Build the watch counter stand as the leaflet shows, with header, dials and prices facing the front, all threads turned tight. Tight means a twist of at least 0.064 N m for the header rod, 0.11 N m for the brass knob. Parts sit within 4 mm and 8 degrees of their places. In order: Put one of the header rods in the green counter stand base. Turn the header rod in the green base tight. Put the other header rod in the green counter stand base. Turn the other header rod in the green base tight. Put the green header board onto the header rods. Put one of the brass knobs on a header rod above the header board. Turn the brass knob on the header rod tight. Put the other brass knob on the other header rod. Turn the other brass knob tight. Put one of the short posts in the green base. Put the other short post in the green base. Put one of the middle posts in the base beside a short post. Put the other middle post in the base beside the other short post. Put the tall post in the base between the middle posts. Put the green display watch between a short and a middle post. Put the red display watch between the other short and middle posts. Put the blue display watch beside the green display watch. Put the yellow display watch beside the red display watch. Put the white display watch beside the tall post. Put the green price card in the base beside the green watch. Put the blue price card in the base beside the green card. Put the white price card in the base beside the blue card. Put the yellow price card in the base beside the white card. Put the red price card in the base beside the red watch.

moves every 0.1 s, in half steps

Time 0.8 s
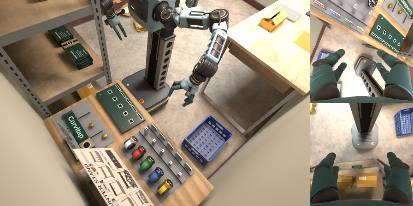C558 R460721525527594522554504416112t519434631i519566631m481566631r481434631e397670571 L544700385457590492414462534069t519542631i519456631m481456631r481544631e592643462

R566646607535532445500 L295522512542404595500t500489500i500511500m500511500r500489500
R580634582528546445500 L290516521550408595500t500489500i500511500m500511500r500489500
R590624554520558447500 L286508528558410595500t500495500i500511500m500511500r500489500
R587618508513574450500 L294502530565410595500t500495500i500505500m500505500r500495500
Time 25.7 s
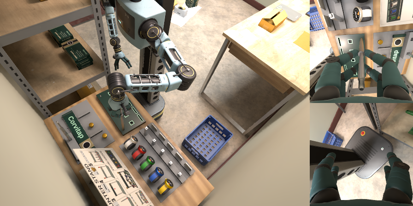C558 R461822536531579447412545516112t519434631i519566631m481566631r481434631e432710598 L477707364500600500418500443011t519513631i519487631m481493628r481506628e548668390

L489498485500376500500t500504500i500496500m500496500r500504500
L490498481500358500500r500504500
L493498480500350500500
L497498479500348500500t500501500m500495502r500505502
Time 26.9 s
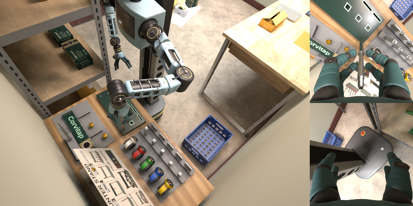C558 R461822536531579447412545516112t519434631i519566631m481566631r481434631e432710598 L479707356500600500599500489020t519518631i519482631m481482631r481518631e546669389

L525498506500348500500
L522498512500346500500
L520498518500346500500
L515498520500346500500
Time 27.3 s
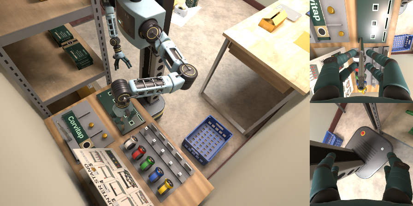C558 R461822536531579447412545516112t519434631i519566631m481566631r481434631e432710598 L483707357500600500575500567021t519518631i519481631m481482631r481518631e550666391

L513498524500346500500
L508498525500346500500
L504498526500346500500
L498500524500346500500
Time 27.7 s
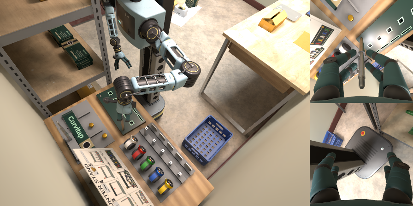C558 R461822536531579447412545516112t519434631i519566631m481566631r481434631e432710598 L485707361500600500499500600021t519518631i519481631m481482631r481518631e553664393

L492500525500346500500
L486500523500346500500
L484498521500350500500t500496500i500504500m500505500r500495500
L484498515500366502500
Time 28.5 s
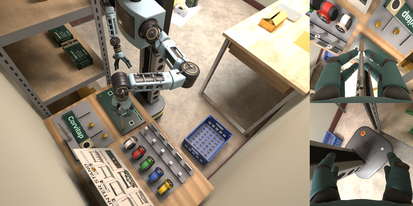C558 R461822536531579447412545516112t519434631i519566631m481566631r481434631e432710598 L481707365500600500406500534012t519514631i519486631m481488631r481512631e552665392

L517498490500618500500t500492496i500513494m500513494r500487494
L518498486500638500500t500491496i500513494m500513494r500488494
L515498483500648500500t500490496i500514494r500490495
L511498480500650500500i500513495r500491496
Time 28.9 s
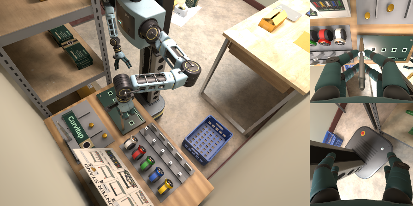C558 R461822536531579447412545516112t519434631i519566631m481566631r481434631e432710598 L484707363500600500440500580009t519513630i519487630m481494628r481506628e553664393

L508498477500652500500
L502498478500652500500
L497498479498652500500
L493498480500650500500
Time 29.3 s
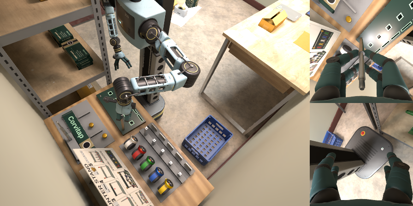C558 R461822536531579447412545516112t519434631i519566631m481566631r481434631e432710598 L484707360500600500519499598009t519513630i519487630m481494628r481506628e552665392

L488498481500650500500
L483498485500652500500
Re500500500 L480498489500652500500e478512488
L479498493500652500500
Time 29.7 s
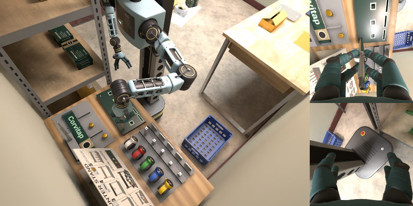C558 R461822536531579447412545516112t519434631i519566631m481566631r481434631e432710598 L482707356500600500590500543009t519513630i519487630m481494628r481506628e548668390

L478498498500652500500
L479498503500652500500
L478498507500652500500
L481498512500650500500
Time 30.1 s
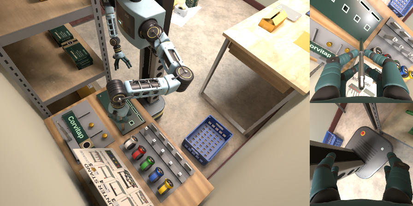C558 R461822536531579447412545516112t519434631i519566631m481566631r481434631e432710598 L478707356500600500592500462009t519512630i519487630m481494628r481506628e545669389

L483498516500650500500
L486498521500652500500
L490498522500652500500
L496500524500652500500
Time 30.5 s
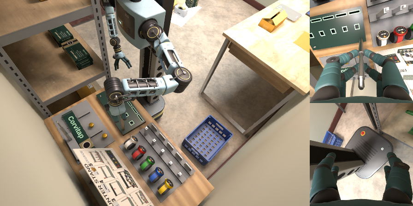C558 R461822536531579447412545516112t519434631i519566631m481566631r481434631e432710598 L475707359500600500534500406009t519512630i519487630m481494628r481506628e544670388

L502500525500652500500i500515494
L506498524500652500500
L511498523500648500500
L512498519500632500500
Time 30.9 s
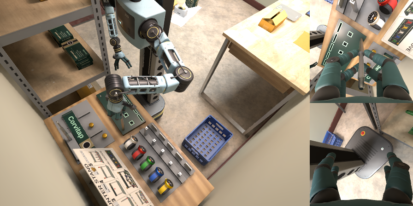C558 R461822536531579447412545516112t519434631i519566631m481566631r481434631e432710598 L476707362500600500462500407009t519512630i519487630m481494628r481506628e545669389

L513498516500610500500
L510498511500572500500
L507498506500540500500
hold
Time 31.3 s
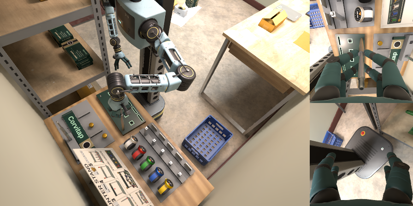C558 R461822536531579447412545516112t519434631i519566631m481566631r481434631e432710598 L477707364500600500418500442009t519512630i519487630m481494628r481506628e548668390

hold
hold
hold
L499498498500472500500t500496498i500507497m500505498r500496498
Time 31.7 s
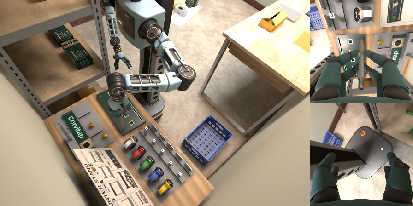C558 R461822536531579447412545516112t519434631i519566631m481566631r481434631e432710598 L477707364500600500416500446009t519512630i519487630m481494628r481506628e548668390

L495498495500440500500t500499500i500499500m500499500r500499500
L490500489500400500500t500502500i500498500m500498500r500502500
L489500485500374500500t500504500i500496500m500496500r500504500
L490500481500358500500
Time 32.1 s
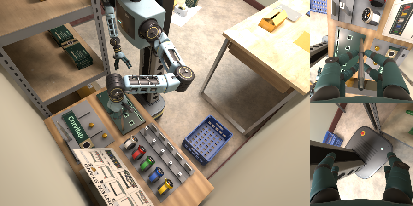C558 R461822536531579447412545516112t519434631i519566631m481566631r481434631e432710598 L476707363500600500447500415014t519515630i519485630m481492629r481508629e546669389

L495498478500350500500t500501500
L500498477498348500500t500501500m500494501r500506501
L505498479498346500500m500493502r500507502e497498497
L511498480498346500500t500502501i500499501m500494502r500507502e502494500
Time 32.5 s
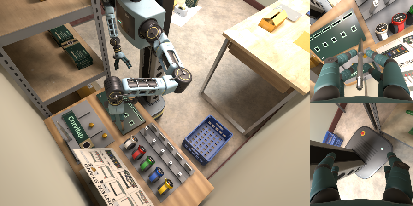C558 R461822536531579447412545516112t519434631i519566631m481566631r481434631e432710598 L476707359500600500527500404018t519517630i519483630m481486629r481513629e544671388

L515498483500346502500m500496502e508490502
L518498486500346502500m500497501
L521500489500346500500
L524498494500346500500
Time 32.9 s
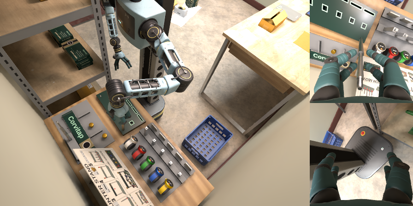C558 R461822536531579447412545516112t519434631i519566631m481566631r481434631e432711598 L478707356500600500590500456021t519519631i519482631m481482631r481518631e545669389

L525498500500346500500
L526498504500348500500
L524498510500348500500
L521498514500346500500
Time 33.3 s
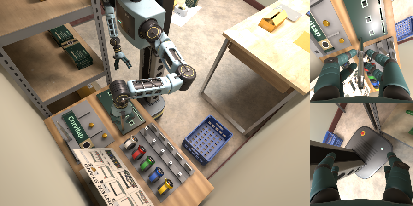C558 R461822536531579447412545516112t519434631i519566631m481566631r481434631e432710598 L482707356500600500592500538021t519519631i519482631m481482631r481518631e548667391

L518500519500346500500
L515500522500346500500
L511498523500346500500
L506498526500346500500
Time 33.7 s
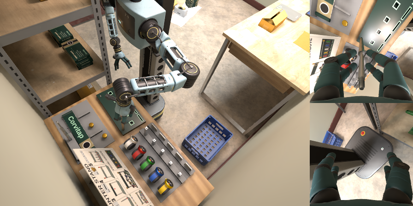C558 R461822536531579447412545516112t519434631i519566631m481566631r481434631e432710598 L484708359500600500542500591021t519519631i519482631m481482631r481518631e552665392

L500498525500346500500
L496498526500346500500
L490498524500346500500
L486500521500346500500
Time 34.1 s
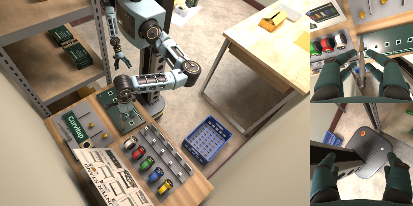C558 R461822536531579447412545516112t519434631i519566631m481566631r481434631e432710598 L484707362500600500460500592021t519519631i519482631m481482631r481518631e553664393

L483500518500350500500t500495500i500506500m500505500r500496501
L482500514500366500500
L485498509500392500500t500495500m500505500r500495500
L495498505498454500500t500497499i500504499m500503499r500496499
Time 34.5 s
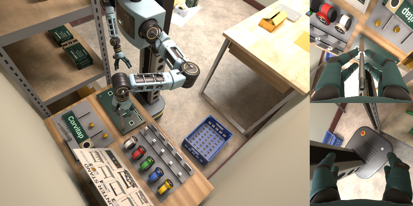C558 R461822536531579447412545516112t519434631i519566631m481566631r481434631e432710598 L481707365500600500404500529012t519515631i519486632m481486631r481514631e551665392

L504498501498518500500t500494497i500509496m500508496r500492496
L514500495500578500500t500491496i500515493m500513494r500487494
L518498492500618500500t500491496m500512495
L518498488500638500500t500490496i500515493m500509496r500491496
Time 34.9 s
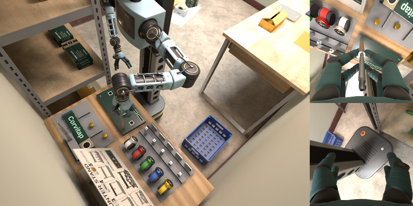C558 R461822536531579447412545516112t519434631i519566631m481566631r481434631e432710598 L482708364500600500414500552009t519513630i519488631m481494628r481506628e552664393

L517498484500648500500
L513498481500650500500
L509498480500652500500
L503498478500652500500
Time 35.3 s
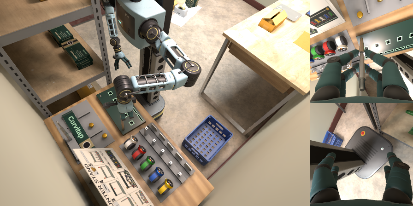C558 R461822536531579447412545516112t519434631i519566631m481566631r481434631e432710598 L484708361500600500479500598009t519513630i519488630m481494628r481506628e553664393

L500498477500652500500
L495498478500652500500
L490498481500650500500
L485498484500650500500
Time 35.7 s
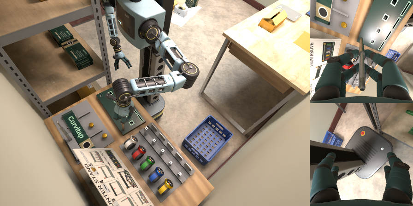C558 R461822536531579447412545516112t519434631i519566631m481566631r481434631e432710598 L484708358500600500558500581009t519513630i519488630m481494628r481506628e551666392

L483498487500652500500
L480498491500652500500e479512486
L478498497500652500500
L479498501500652500500
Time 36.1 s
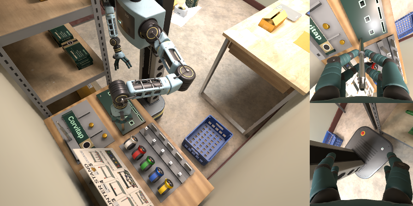C558 R461822536531579447412545516112t519434631i519566631m481566631r481434631e433710598 L480708356500600500599500511009t519513630i519488631m481494628r481506628e547668390

L480498507500652500500
L481498512500652500500
L482498514500652500500
L485498519500652500500
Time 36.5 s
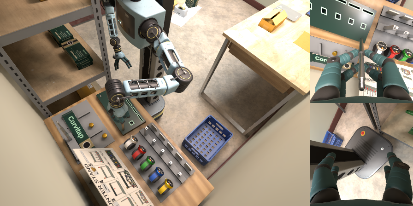C558 R461822536531579447412545516112t519434631i519566631m481566631r481434631e433710598 L477708357500600500582500442009t519513630i519487631m481494628r481506628e544670389

L490498522500650500500
L494498523500650500500
L500498525500652500500
L504498524500652500500
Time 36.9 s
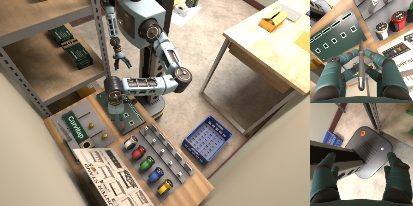C558 R461822536531579447412545516112t519434631i519566631m481566631r481434631e433710598 L475708360500600500502500400009t519512630i519487631m481494628r481506628e544670389

L509498523500648500500
L512498519500632500500
L513498516500610500500
L510498511500574500500
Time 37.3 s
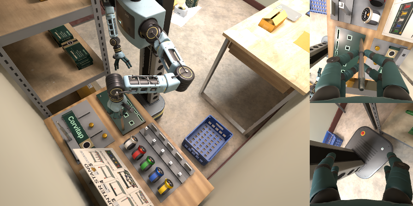C558 R461822536531579447412545516112t519434631i519566631m481566631r481434631e433710598 L476708364500600500433500426009t519512630i519487631m481494628r481506628e547669390

hold
hold
hold
hold
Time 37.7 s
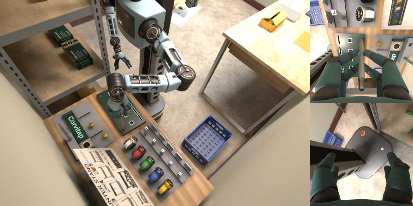C558 R461822536531579447412545516112t519434631i519566631m481566631r481434631e433710598 L477708364500600500421500438009t519512630i519487631m481494628r481506628e547668390

hold
L499498498500472500500t500495499i500508497m500504499r500496499
L495498495500438500500t500499500i500499500m500499500r500499500
L493498488500398500500t500502500i500498500m500498500r500502500
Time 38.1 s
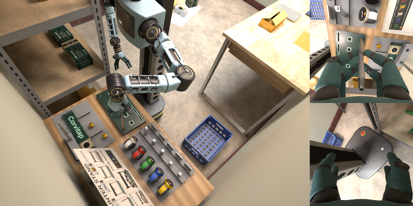C558 R461822536531579447412545516112t519434631i519566631m481566631r481434631e433710598 L476708364500600500434500425011t518514631i519486631m481493628r481507628e547669390

L492498483500370500500t500504500i500496500m500496500r500504500
L495498478500354500500
L497498479500346500500t500502500
L502500478500344500500m500496501r500505501
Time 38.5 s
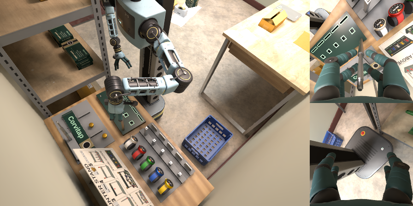C558 R461822536531579447412545516112t519434631i519566631m481566631r481434631e433710598 L476708360500600500507500400018t518517631i519483631m481490628r481510629e544671389

L507500479498342500500t500501500i500499500m500494502r500506502
L513500481498342500500i500499500m500494502r500506502
L517498484498342500500t500501500m500495502r500505502
L522498487500342502500
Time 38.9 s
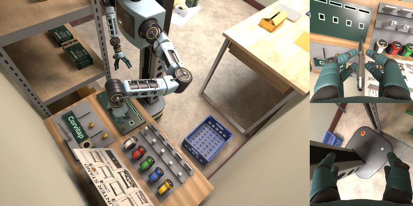C558 R461822536531579447412545516112t519434631i519566631m481566631r481434631e433710598 L477708357500600500574500432020t518518631i519482631m481484630r481516630e544671389

L523498491500342502500m500498501
L525498498500342500500
L526498504500342500500m500499500r500501500
L525498508500340500500
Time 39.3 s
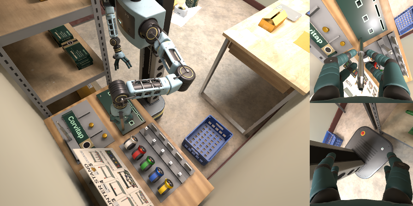C558 R461822536531579447412545516112t519434631i519566631m481566631r481434631e433710598 L481708356500600500599500513020t518518631i519482631m481482631r481518631e547669390

L523498514500340500500
L520498518500342500500
L515498520500342500500
L511498523500342500500
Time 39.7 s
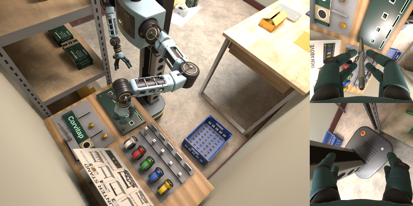C558 R461822536531579447412545516112t519434631i519566631m481566631r481434631e433710598 L484708358500600500544500590020t518518631i519482631m481482631r481518631e551665392

L506498526500342502500
L501498527500342502500
L496500526500340500500
L490500524500340500500
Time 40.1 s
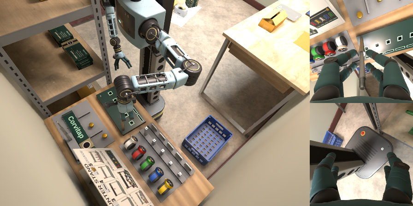C558 R461822536531579447412545516112t519434631i519566631m481566631r481434631e433710598 L484708362500600500470500595020t518518631i519482631m481482631r481518631e553662393

L486500521500344500500t500496500i500504500m500504500r500495500
L485498517500362500500
L486498513500390500500t500496500i500504500m500504500r500495500
L494498507500452500500t500499500i500501500m500501500r500498500
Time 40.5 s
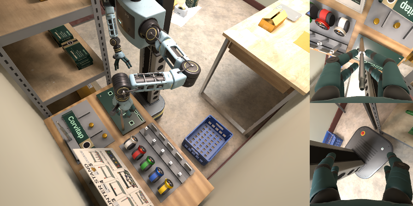C558 R461822536531579447412545516112t519434631i519566631m481566631r481434631e433710598 L482708365500600500409500541013t518515631i519486631m481486631r481514631e552663393

L504498501500516500500t500496499i500505498m500505498r500494498
L512500493500578500500t500493497i500511495m500511495r500489495
L515500489500618500500t500491496i500514494m500514494r500486494
L516498485500638500500t500491496r500490495
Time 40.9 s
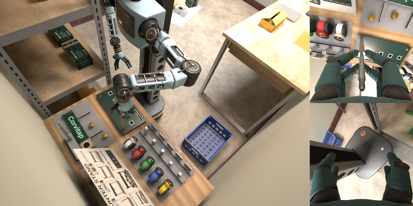C558 R461822536531579447412545516112t519434631i519566631m481566631r481434631e433710598 L483708364500600500432500573009t518513630i519488630m481493628r481506628e553663393

L513498481500648500500t500490496i500514495m500508497r500492496
L510498478500650500500
L506498477500652500500
L500498477500650500500i500514494
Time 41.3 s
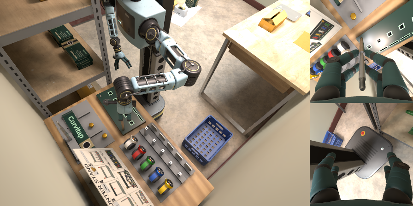C558 R461822536531579447412545516112t519434631i519566631m481566631r481434631e433710598 L484708361500600500497500600009t518513630i519488630m481494628r481505628e553663393

L495498478500652500500
L490498481500652500500
L487498484500652500500
L483498487500650500500e477522486
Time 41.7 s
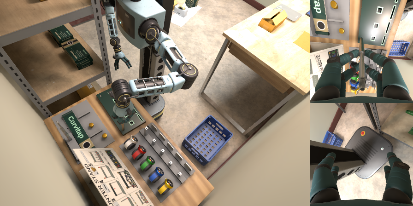C558 R461822536531579447412545516112t519434631i519566631m481566631r481434631e433710598 L483708357500600500579500562009t519513630i519488630m481494628r481505628e550666391

L480498491500650500500e477520486
L478498497500652500500e476516488
L479498501500652500500
L478500505500652500500
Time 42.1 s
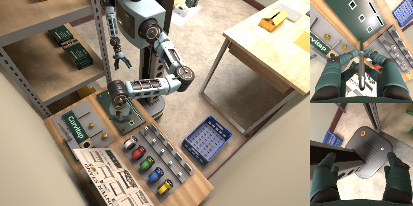C558 R461822536531579447412545516112t519434631i519566631m481566631r481434631e433710598 L479708356500600500599500483009t519513630i519488630m481494628r481505628e546669390

L481498510500652500500
L482498514500652500500
L485498517500652500500
L489500520500652500500
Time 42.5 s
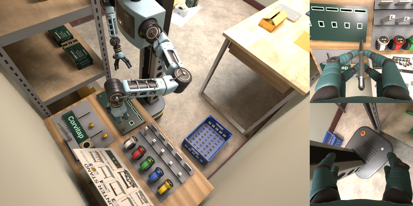C558 R461822536531579447412545516112t519434631i519566631m481566631r481434631e433710598 L476708358500600500554500416009t519513630i519487630m481494628r481505628e544671389

L494500523500652500500
L500498525500652500500
L504498526500652500500
L509500523500652500500
